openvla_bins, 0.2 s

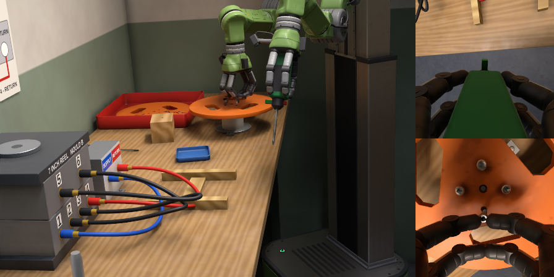R 104 -128 2082, 10 96 26, 82 -22 53, 4, tips 18 -11 132, 18 9 131, -18 6 129, -18 -6 129. L 174 -113 1546, -13 99 -9, 30 12 95, 35, tips 18 25 146, 18 -26 146, -18 -25 146, -18 24 146. Base. Camera 617, -7 -95 -30

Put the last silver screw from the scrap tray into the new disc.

128 129 128 127 127 133 0 128 128 128 128 128 128 128 128 128 128 128 128 128 128 128 128 128 128 41 128 128 128 128 128 128 128 128 128 128 128 128 128 128 128
